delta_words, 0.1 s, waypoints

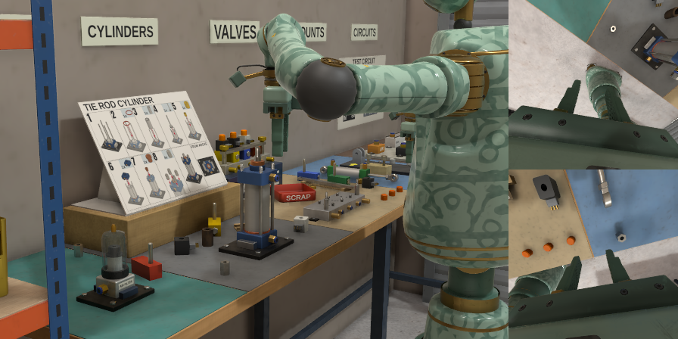R 517 401 2209, -1 100 -1, 59 1 81, 44. L 51 221 1322, 0 100 1, 21 -1 98, 44. Base. Camera 506, 0 20 98, 100 0 0

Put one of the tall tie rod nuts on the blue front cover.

R right 36 down 25 away 45 ccw 3 L left 1 tipaway 0 B500500500
